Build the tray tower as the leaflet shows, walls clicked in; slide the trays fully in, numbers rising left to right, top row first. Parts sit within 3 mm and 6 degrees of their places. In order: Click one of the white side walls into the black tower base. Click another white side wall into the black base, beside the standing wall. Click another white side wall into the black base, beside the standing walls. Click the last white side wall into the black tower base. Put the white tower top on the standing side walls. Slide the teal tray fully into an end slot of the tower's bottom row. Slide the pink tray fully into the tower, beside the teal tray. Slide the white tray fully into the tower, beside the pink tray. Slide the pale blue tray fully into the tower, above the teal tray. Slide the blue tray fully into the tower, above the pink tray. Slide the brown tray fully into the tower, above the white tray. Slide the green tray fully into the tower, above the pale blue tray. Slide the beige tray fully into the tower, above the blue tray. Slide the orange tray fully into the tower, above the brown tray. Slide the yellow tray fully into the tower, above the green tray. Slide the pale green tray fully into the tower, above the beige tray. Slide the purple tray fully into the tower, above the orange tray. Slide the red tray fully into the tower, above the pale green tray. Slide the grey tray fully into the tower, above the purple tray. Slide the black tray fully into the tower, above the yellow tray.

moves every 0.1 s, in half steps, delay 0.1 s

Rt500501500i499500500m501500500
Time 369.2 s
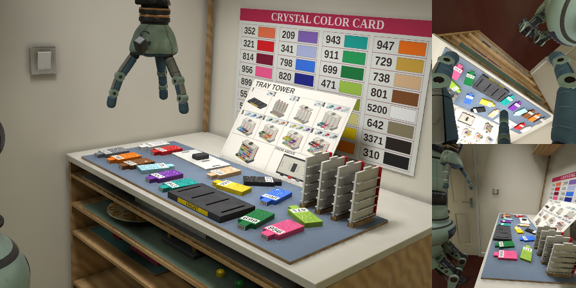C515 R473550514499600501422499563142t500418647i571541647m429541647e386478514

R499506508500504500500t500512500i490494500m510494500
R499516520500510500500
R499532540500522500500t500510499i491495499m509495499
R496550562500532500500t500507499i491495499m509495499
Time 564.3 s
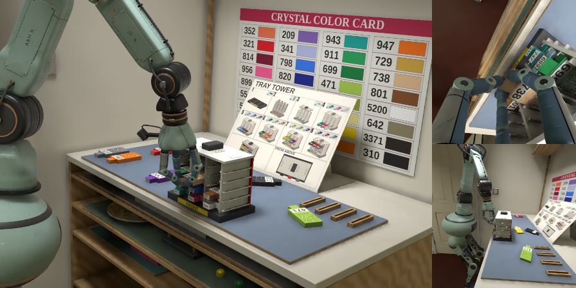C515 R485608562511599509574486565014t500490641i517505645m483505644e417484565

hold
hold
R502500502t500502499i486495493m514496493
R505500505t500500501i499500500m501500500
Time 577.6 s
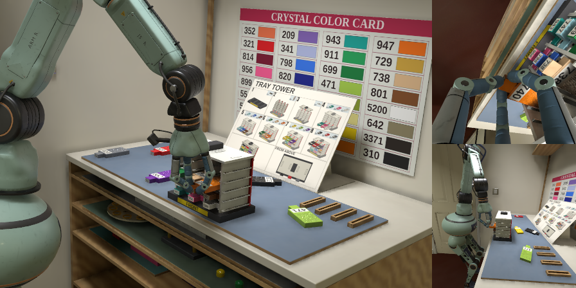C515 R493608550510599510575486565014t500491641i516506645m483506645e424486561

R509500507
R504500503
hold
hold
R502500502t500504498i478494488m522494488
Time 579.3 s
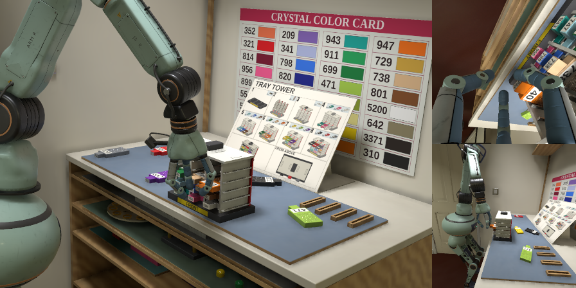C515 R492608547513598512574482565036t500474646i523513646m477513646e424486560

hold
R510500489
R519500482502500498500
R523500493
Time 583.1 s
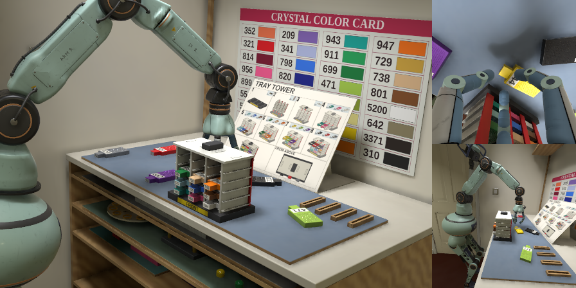C515 R507616618500600500581500442037t500474646i523514647m477513646e441503588

R500512500
hold
hold
R498506498
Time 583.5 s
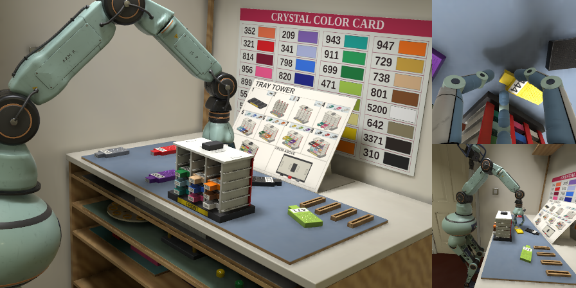C515 R507620618500600500580500440037t500474646i523514647m477513646e443505589

R494514497
R494522497
R494526497
R498522498
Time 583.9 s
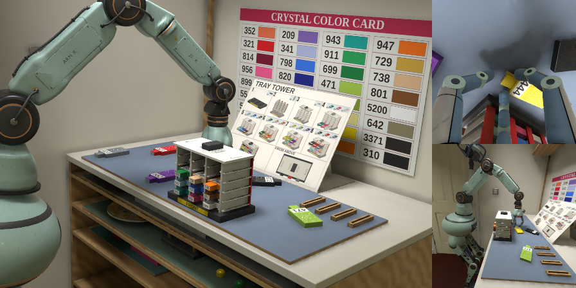C515 R506624618500600500580500440037t500474646i523514647m477513646e443506590

R500516500
R500508500
hold
hold
R501502496t500511500i490494500m510494500
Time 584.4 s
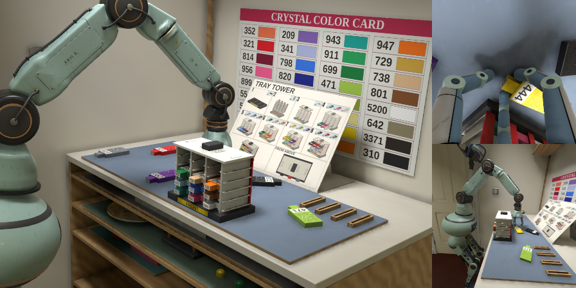C515 R506626618500600500580500440037t500474646i523514647m477513646e445507590

R503502494
R503502494t500511500i488494499m510494500
R503504496t500503498i491496496m505497497
R501504496t500508495i481492490m515493491
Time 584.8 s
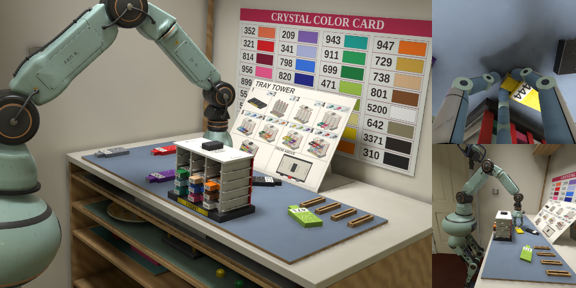C515 R506626617501600500580500441022t500485646i520509648m483508647e445507590

Rt500514491i473487483m523488484
Rt500514491i473488482m525489483
Rt500511493m525490484
Rt500510494i474490484
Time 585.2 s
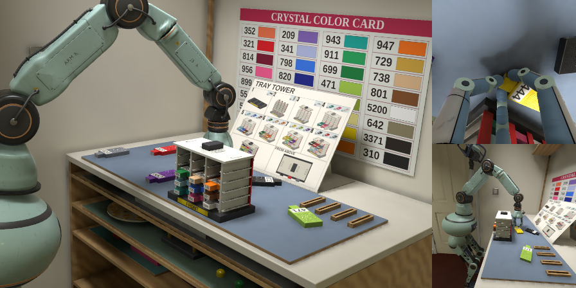C515 R506626617500600500580500441014t500490642i518505646m484505645e445507590

hold
hold
Rm525491485
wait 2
R500494500
R500484500
R500466502502498500500
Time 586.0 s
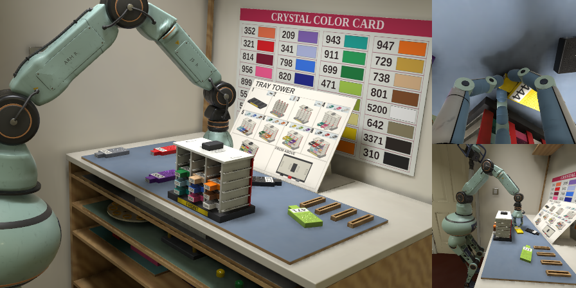C515 R506625617500600500580500440014t500491642i518505645m484505645e445507590

R497446504
R495422505500498500500
R493402509500498498500i473491484
R492386513502496498500
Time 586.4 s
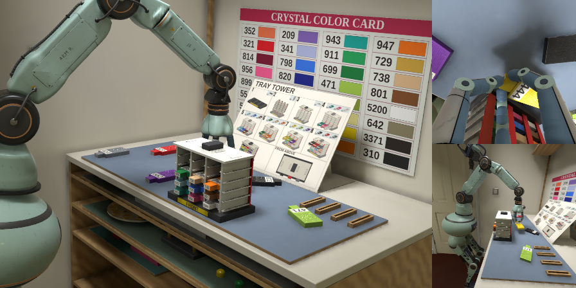C515 R506611618500600501581500442014t500491642i518505645m484505645e440502588

R490378513502494498500
R486386498502492498500
R481404479500490500500
R473430448500486500500
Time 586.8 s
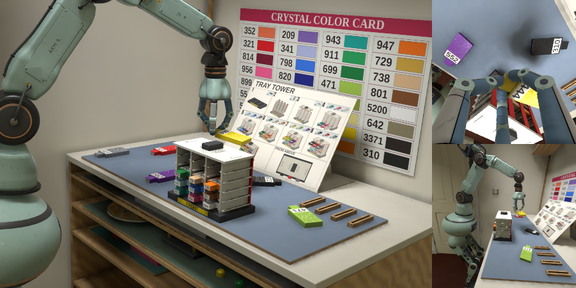C515 R503586619502600503584500446014t500491642i518506645m484505645e429493583

R466456419500480498500
R459474396500476498500t500509495i473491484m526492484
R455484381500476500500
R454490377498474500500
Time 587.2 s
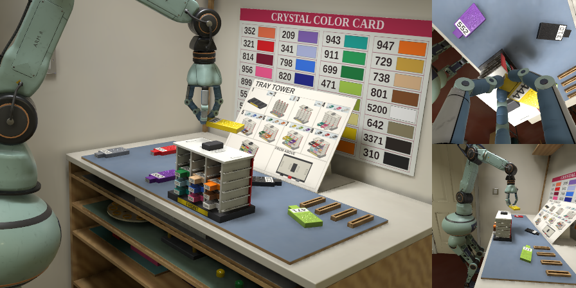C515 R495577600504600504592499460014t500491642i518506645m484505645e417485575

R456490379498474498500
R454490377498474498500
R452490375498474500500
R456490377496476499500
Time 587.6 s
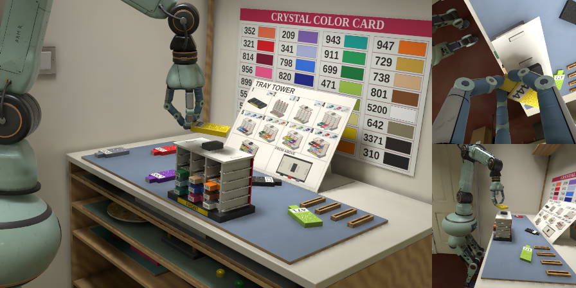C515 R485575573505600506598497478014t500491642i518506645m484505645e402480568

R456490379496476499500
R455492383496474499500
R456496391498470498500
R460512424496462497500
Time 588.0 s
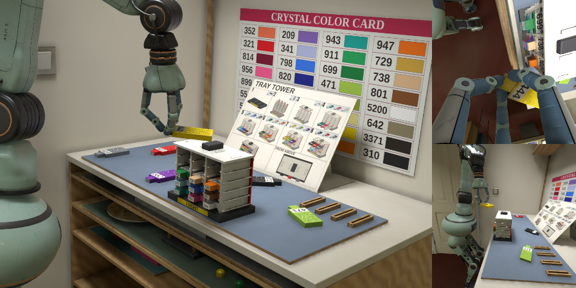C515 R475573548505600507600495498014t500491642i518506645m484505645e394479567

R462530465496454497500
R465552518497442496500i472492484m527493484
R470570557497434494500
R476578575497434494500
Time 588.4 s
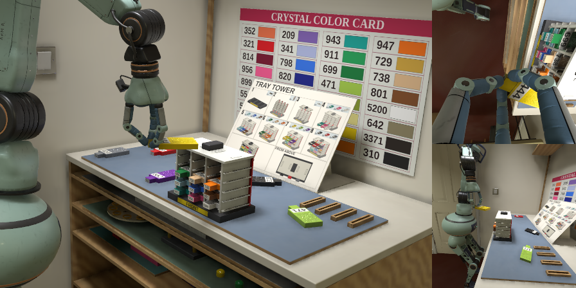C515 R467581545506599508593491536014t500491642i518506646m484505645e391478568

R482576576497438494500
R488566559499454494500
R494554542501470496500
R499536522500486498500
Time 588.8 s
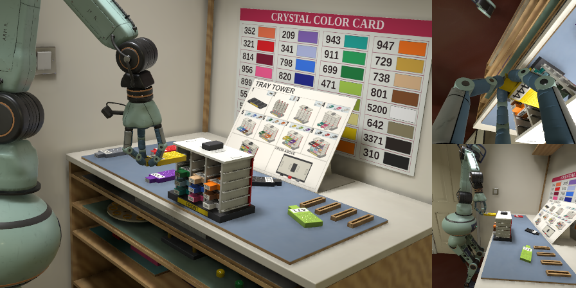C515 R463596559507599508571489570013t500491642i518506646m484505645e392478567

R501520508
R502508502
hold
hold
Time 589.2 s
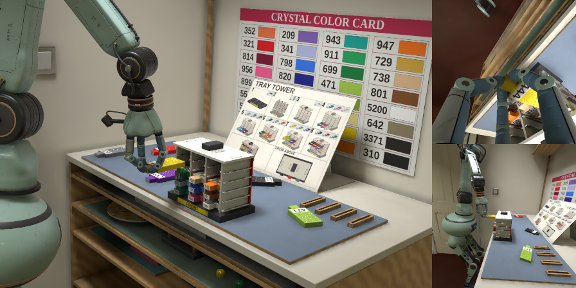C515 R463600561507599509568489572013t500491642i518506646m484505645e396479567

R500500498500498500500
R504502499t500508496i471492483
R508504499
R512504502
R512502502
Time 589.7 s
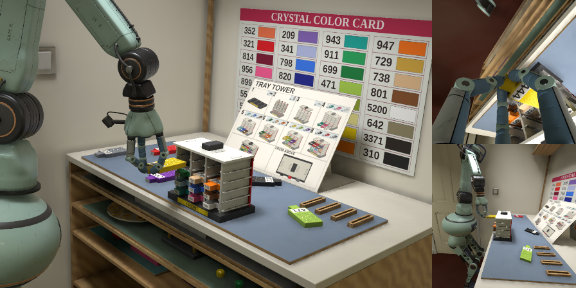C515 R464601561507599509567489573013t500491642i518506646m484505645e397479567

R512500502500498498500
R510500501
R510500501500500500500
R508500503
